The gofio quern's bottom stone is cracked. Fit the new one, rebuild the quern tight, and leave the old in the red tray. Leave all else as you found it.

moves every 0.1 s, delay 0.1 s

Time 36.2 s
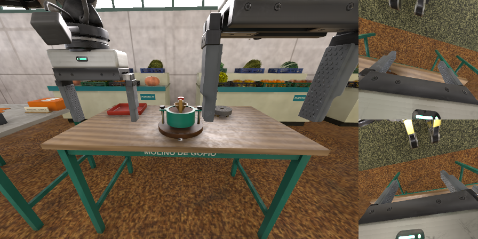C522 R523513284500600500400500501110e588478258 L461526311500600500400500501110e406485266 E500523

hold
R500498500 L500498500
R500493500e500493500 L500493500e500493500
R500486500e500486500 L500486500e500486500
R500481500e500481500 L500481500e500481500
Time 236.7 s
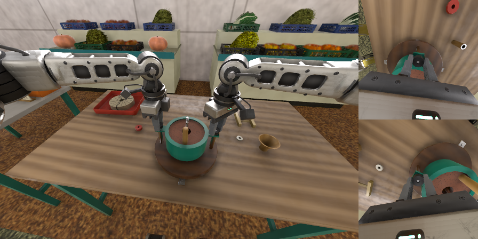C541 R533580325500600500411500454028e596523291 L481580333500600500530500595027e415521304 E503541

R500500500500553499500 L500500500500553500500
R500500500500553500500 L500500500500553499500
R500500500500554500500e498494500 L500500500500554499500
R499500500500554500500 L500500499500554499500
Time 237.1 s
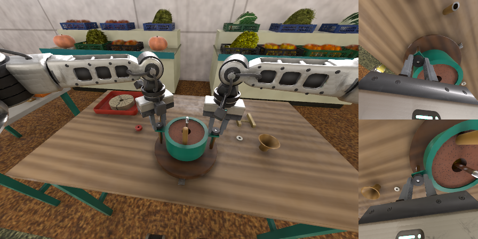C541 R533580325500600500405500531028e596522290 L481580333500600500589500545027e415523304 E503541

R499500500500553500500 L500500499500554499500
R499500500499553500500 L499500499500553499500e500500500
R499500500499554500500 L499500499500553499500
R499500500499554500500 L499500499500554499500
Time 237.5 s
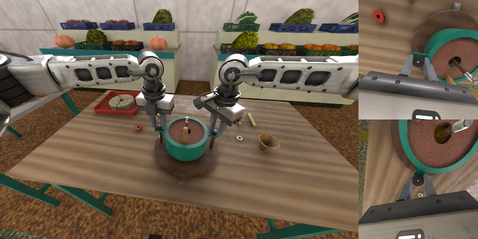C541 R533580325500600500447500585028e596519290 L481580333500600500597500476027e415523305 E503541

R499500500499553500500e498494500 L499500499500554499500
R499500500499553500500 L499500499500553499500
R499500501500554500500 L499500500500553499500
R499500501500554501500 L498500500500554499500
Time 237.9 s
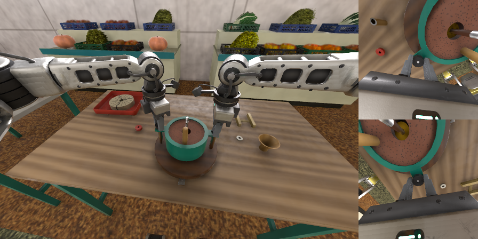C541 R533580325500600500534499594028e595517290 L481580333500600500542500409027e415525305 E503541

R499500501500554501500 L498500500500554499500
R499500501500553501500e499494499 L498500500499553500500
R499500501500553501500 L498500500499553500500
R499500501500554501500 L498500500500553500500e498499499
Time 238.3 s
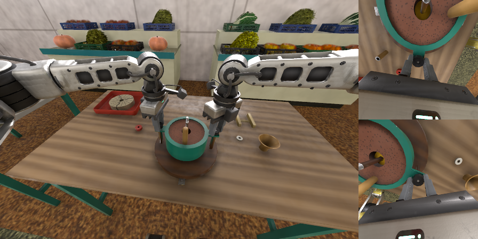C541 R533580325501600500591499541028e595515290 L481580333500600500464500407027e415526305 E503541

R499500501500554501500 L498500501500553500500
R499500502500554501500 L498500501500554500500
R499500502500553501500e498493499 L498500501500554500500
R500500502500553501500 L499500501500553500500
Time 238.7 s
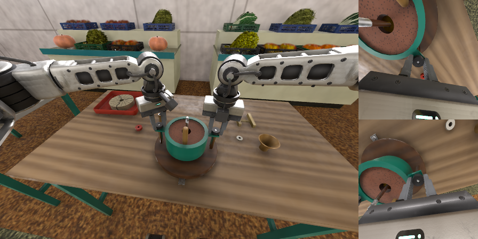C541 R533580325500600500593499463028e594513290 L481580332500600500408500462027e414527305 E503541

R500500501501554500500 L499500501500553500500
R500500501501554500500 L499500501500553500500
R500500501501553500500 L499500501500553500500
R500500501501550500500 L499500501500550500500
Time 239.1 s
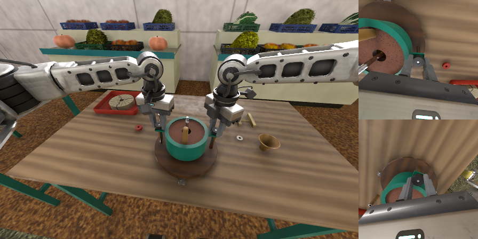C541 R533580325500600500538499408028e593510289 L481580332500600500408500539027e414528305 E503541

R500500501501533500500e498493499 L499500501500532500500
L499500500500513500500
L499500500
hold
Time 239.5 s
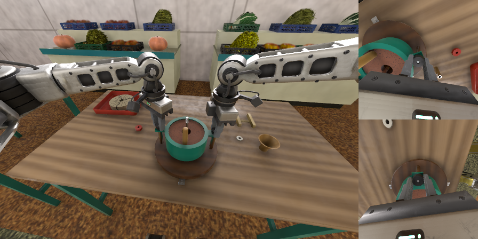C541 R533581325500600500503500400028e593509289 L481581333500600500428500569026e415529305 E503541

R500500501501503500512 L499500500500502500514
hold
hold
hold
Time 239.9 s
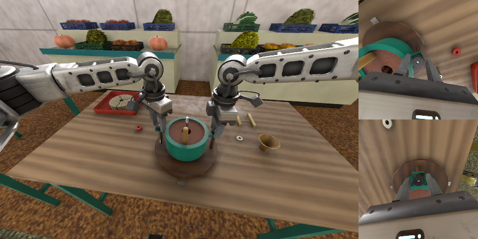C541 R533581325500600500501500400040e593509289 L481581333500600500429500571040e415529305 E503541

R500499499500500500500 L500499500500499500500
R500492500500499500500 L500493500500495500500
R501483500500498500500 L500485500500490500500
R504477500500496500500 L500480501500486500500
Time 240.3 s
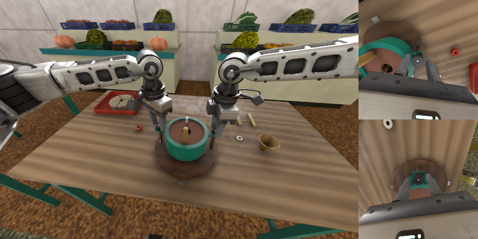C541 R533578325500600500502500400040e593508289 L481579332500600500426500567040e414528305 E503541

R508476500500495500500 L500480502500483500500e501486499
R518486502500494500500 L500484506500482500500
R530499503500494500540 L499490510500483500500
R541511503499494500540 L498499516500483500500
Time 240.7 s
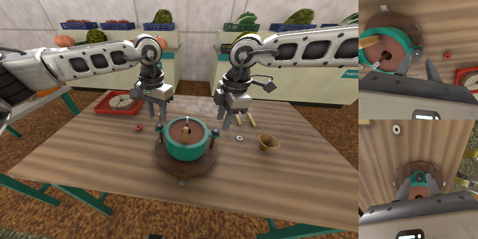C541 R539570326500600501510501400040e596505285 L481571335500600500411500546040e415523305 E503541

R548515504500493500540 L497505520500482500489
R551517504500492500517 L497509522500482500500
R552517504500492499500e524512479 L497510522500483500500
R551517504500493499500e521511479 L497511523500483500500
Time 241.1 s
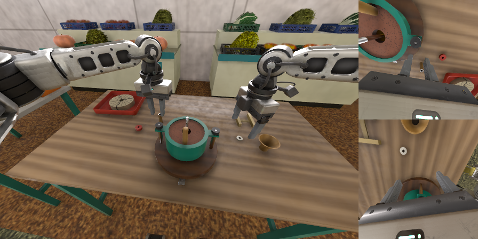C541 R557576327499600500519500402090e608511277 L480572342500600500403500524029e417523306 E503541

R551516504500493500500e519512480 L496511523500482500500
R551516504500492500500 L496510523500482500500
R548516504500493500500 L497510523501483500500
R539517504500494499500 L497511523501483500500
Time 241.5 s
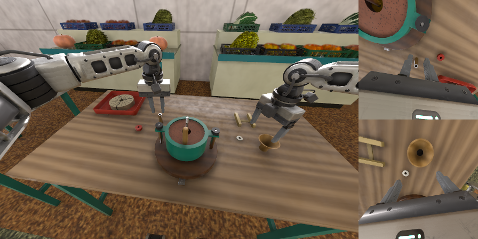C541 R582584329499600500531500405090e617517268 L478578353500600499400500494029e422526307 E503541

R528518503500496499500 L496510523500483500500
R515516501 L496510523500483500500
R505514500500499500500 L497511522500483501500
R500509500 L498513519501485500500
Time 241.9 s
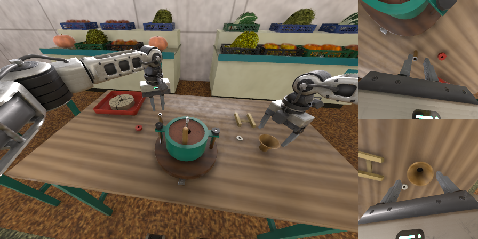C541 R592591330500600500536500407090e619521265 L477582363500600499405500469029e428528309 E503541

R500504500 L498516515501488500500
L498516509
L500513504500498500500
L500508501
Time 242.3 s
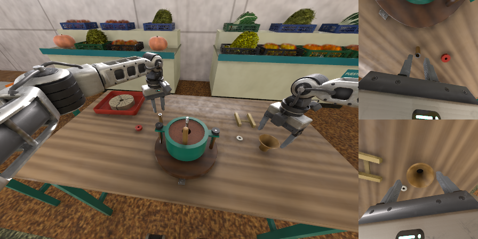C541 R592593330500600500537500407090e620522265 L476589369500600500410500456029e433531310 E503541

L500504500
hold
hold
hold
R499507497
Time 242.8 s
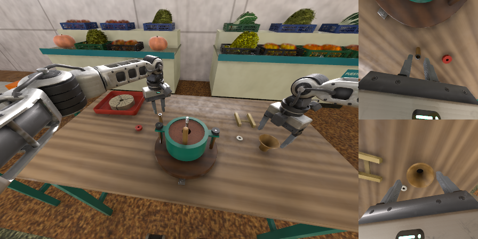C541 R592593330500600500536500407090e620522265 L476590369500600500411500455029e434532310 E503541

R499513495
R500515496
R500513498
R500508499
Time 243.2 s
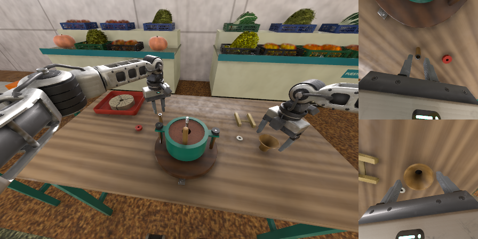C541 R592597328500600500537500407090e620523265 L476590369500600500411500455029e434532310 E503541

R500504500
hold
hold
R500500500501500500460
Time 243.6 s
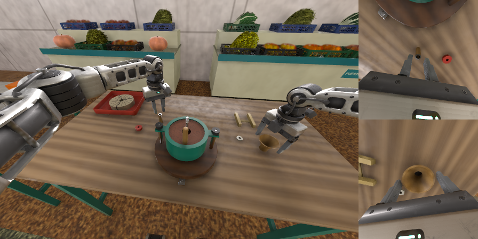C541 R592600328500600500536500407090e620524265 L476590369500600500411500455029e434532310 E503541

R500500500501500500460
R501500500500500500460
R500500500500500500490
R500500500500500500490
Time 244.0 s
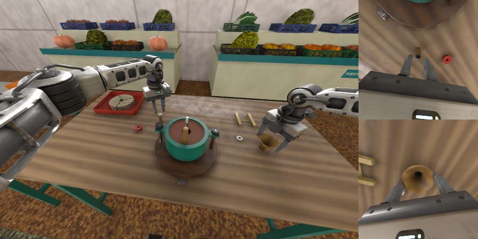C541 R592600328500600500536500407076e620524265 L476590369500600500411500455029e434532310 E503541

R500500500500500500490
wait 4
R500492500
R498484500500499500500
R492476500500498500500
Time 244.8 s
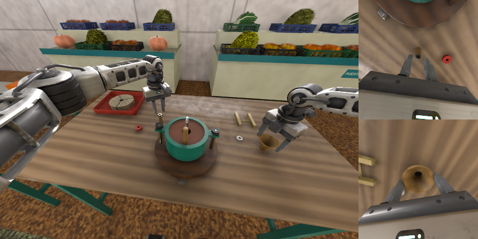C541 R592599328500600500537500407076e620524264 L476590369500600500411500455029e434532310 E503541

R484471500500497500500e496487503
R471471500500496500500e492484509
R461474500499496500500
R456476500500496500500
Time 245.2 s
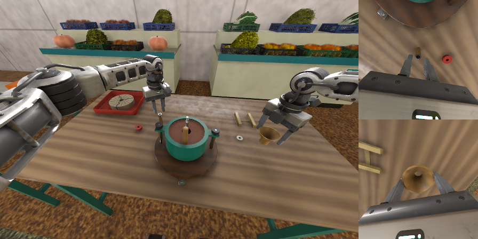C541 R585587328500600501540500409076e619519266 L476590369500600500411500455029e434532310 E503541

R455477500500495500500
R454476500500495500500
R454475501500496500500
R455475500500496501500e476483519
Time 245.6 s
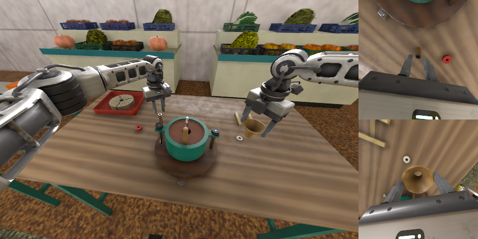C541 R565577328501600500547500412076e612513274 L476590369500600500411500455029e434532310 E503541

R455476500500496501500e474482518
R454476500500496500500
R454476500500496500500
R455476501500496501500
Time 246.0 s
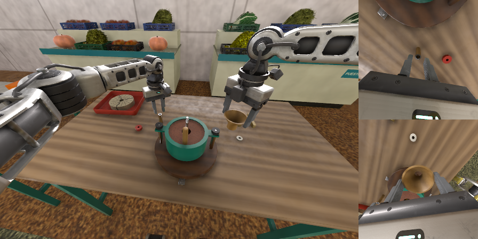C541 R548567329500600500551500414076e600506282 L476590369500600500411500455029e434532310 E503541

R455476501500495501500
R455476500500495500500
R455476500500496500500
R459478500500497500500
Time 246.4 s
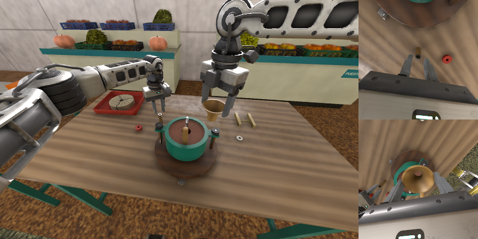C541 R528557329500600500557500418076e586500289 L476590369500600500411500455029e434532310 E503541

R464482500500497500500
R472493500500497500500
R481504500
R491511500500499501500
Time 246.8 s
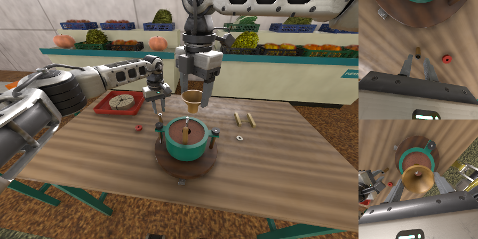C541 R510548329501600500561500421076e572497293 L476590369500600500411500455029e434532310 E503541

R497512501
R500508501
R500503500
hold
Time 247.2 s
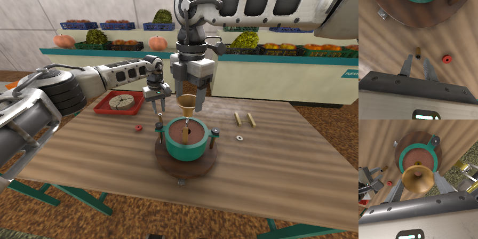C541 R507552329500600500562500422076e570499294 L476590369500600500411500455029e434532310 E503541

hold
hold
R500508500
R500516500
R500526500
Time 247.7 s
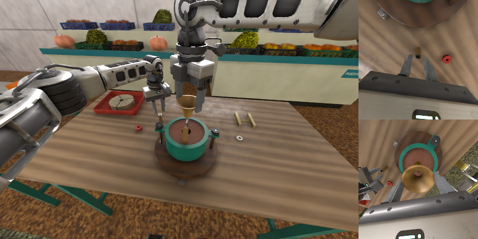C541 R507554329500600500562500422076e570499294 L476590369500600500411500455029e434532310 E503541

R500532500e501510504
R500532499
R500526499
R500519500
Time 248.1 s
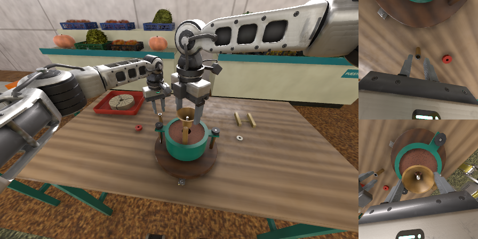C541 R507566329500600500562500422076e571503296 L476590369500600500411500455029e434532310 E503541

R500514500
R500511500
R500510500
R500506500
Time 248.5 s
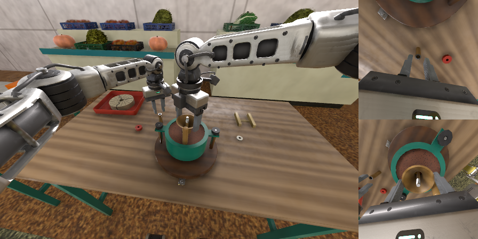C541 R507573329500600500562500422076e571506297 L476590369500600500411500455029e434532310 E503541

R500502500
hold
hold
R500504500 L500508500
R500508500 L501515500
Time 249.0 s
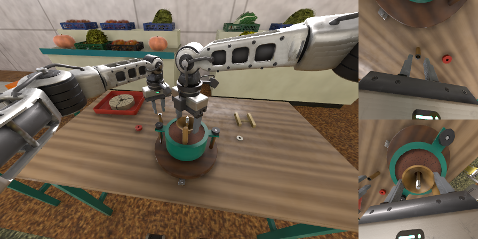C541 R507575329500600500562500422076e571507297 L476590369500600500411500455029e434532310 E503541

R500507500 L501517500
L500514500
R500501500 L499509500
L500504500
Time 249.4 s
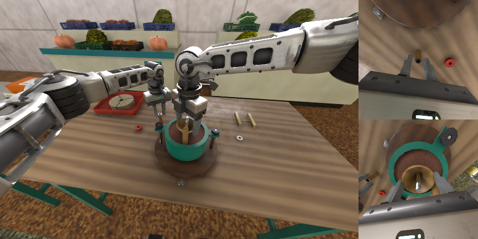C541 R507577329500600500562500422076e571508298 L476596369500600500411500455029e434535310 E503541

hold
hold
L500500500500500500471
hold
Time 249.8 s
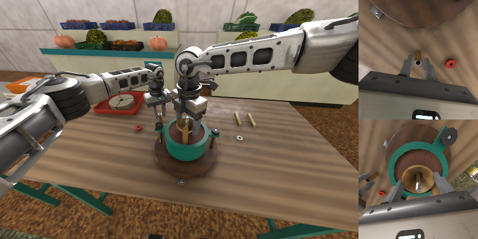C541 R507577329500600500562500422076e571508298 L476597369500600500411500455029e434536310 E503541

hold
hold
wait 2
R500501500500500500514
hold
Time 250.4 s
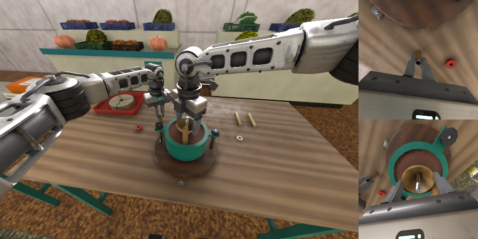C541 R507577329500600500562500422076e571508298 L476597369500600500411500455016e434536310 E503541

hold
hold
R500495500 L500498500500498500500
R500487500 L500493500500496500500
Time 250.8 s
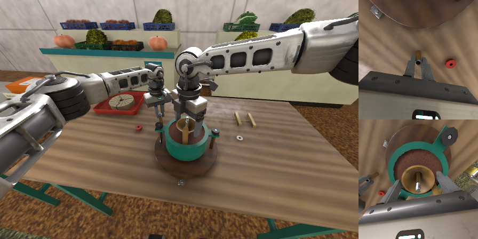C541 R507577329500600500562500422090e571508298 L476597369500600500411500455016e434536310 E503541

R502478501500501500500 L500489500500495500500
R505471501 L501488499500493500500
R511475502500501500500 L503487497500492500500
R521488504500502500500 L504486495500491500500
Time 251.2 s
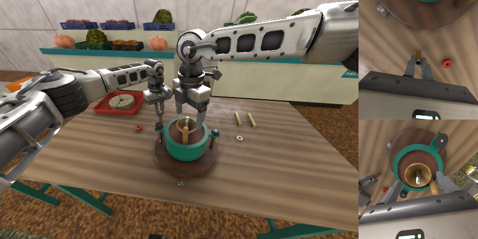C541 R508569329500600500561500421090e572505296 L477594368500600500414500448016e434534310 E503541

R531504506500502500500 L506485493500490500500
R540517508 L508485491500489500500
R545524510500502500460 L508486490500488500500
R547526510500502500460 L508486489500488500500
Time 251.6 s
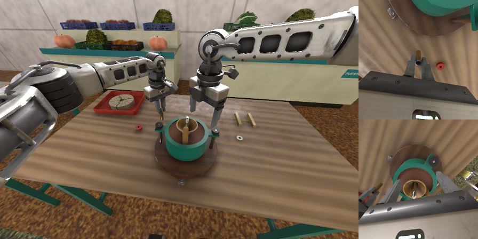C541 R523570332500600500559500420090e581505293 L479587365500600500425500434016e432531310 E503541

R548525510500502500460 L509486489500489500500
R548525510500502500482 L509486488499489500500
R547526510e524511488 L510485488499488500500
R547526510500502499500 L510485488500487500500
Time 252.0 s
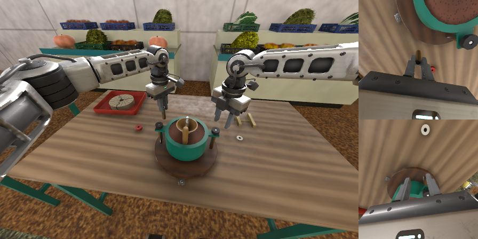C541 R544581336499600500557500418040e595512289 L483580360500600500437500422016e431528310 E503541

R547525510 L510485487500488500500
R546525509500502500500 L510484487500488500500
R541526508 L511483487500487500500
R530529506 L511484486500486500500
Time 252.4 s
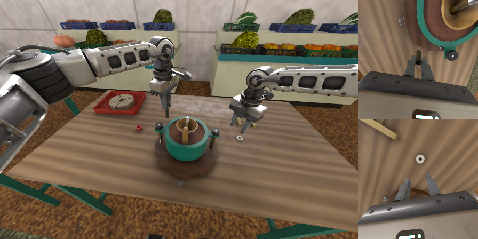C541 R564593340500600500555500416040e604518284 L487574354500600500453500412016e431524309 E503541

R518528504 L510484486500486500500
R507522502 L510484486499487500500
R501513501 L511483486499486500500
R500506500 L512482486500486500500
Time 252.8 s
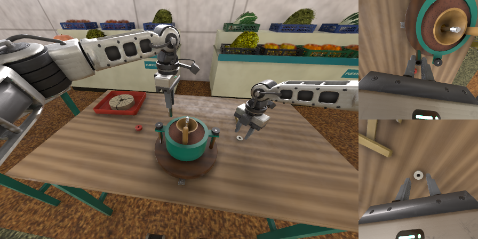C541 R571603342500600500555500416040e606524283 L492567348500600500473500404016e432520309 E503541

R500502500 L511482486500486500500
R500501500500501500500 L511482485500485500500
L512482485500485500500
L513481485500485500500
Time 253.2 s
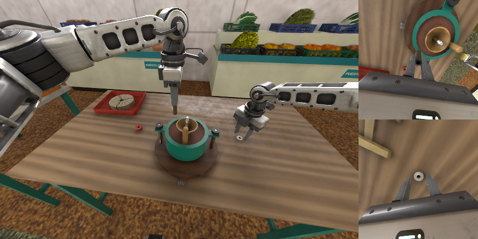C541 R571604342500600500554500416040e606525283 L497559342500600500495500400016e434516309 E503541

L513481484499484500500
L512481484500484500500e508485497
L512482484500484500500e507484496
L512482484500484500500
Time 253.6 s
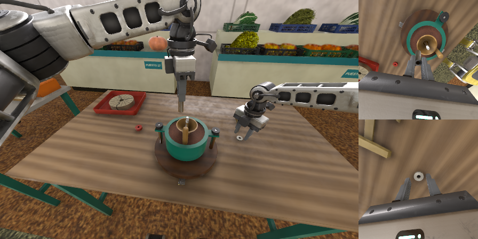C541 R571604342500600500554500416040e605525283 L502550335500600500518500402016e437511308 E503541

L511488486500486500500
L509498490500489500500
L505506494499493500500
L502511497
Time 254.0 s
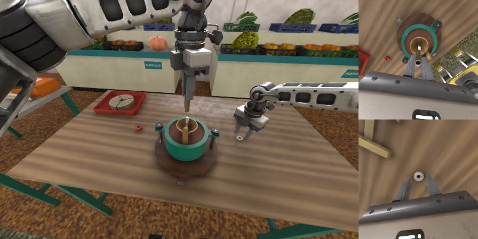C541 R571604342500600500554500416040e605525283 L507547330500600500537500407016e440506306 E503541

L501510498500499500500
L501505500
L500501500
hold
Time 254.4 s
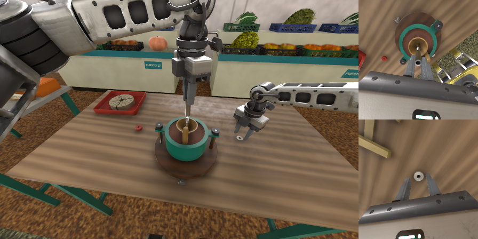C541 R571604342500600500554500416040e605525283 L507550329500600500539500408016e440508307 E503541

L500500500
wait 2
L500505500
L500509500
L500511501
L500510501
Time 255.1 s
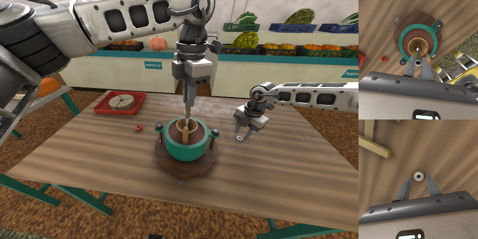C541 R571604342500600500554500416040e605525283 L507552329500600500538500408016e439509307 E503541

L500506500
hold
hold
R500505499 L499506500
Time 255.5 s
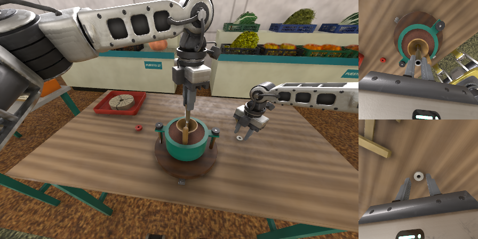C541 R571604342500600500554500416040e606525283 L507555329500600500538500408016e439510308 E503541

R500510499 L499514500
R500512499 L500523500
R499509500 L500528500
R500506500 L500531500
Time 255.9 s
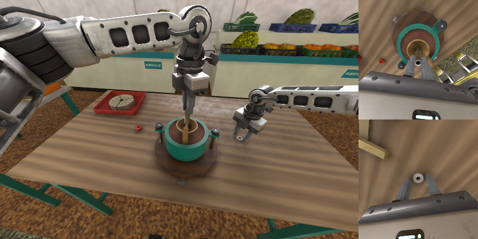C541 R571608341500600500554500416040e605526284 L507561329500600500538500408016e438513308 E503541

R500503500500500500461 L500530500
L500523500
L500515500
L500507500
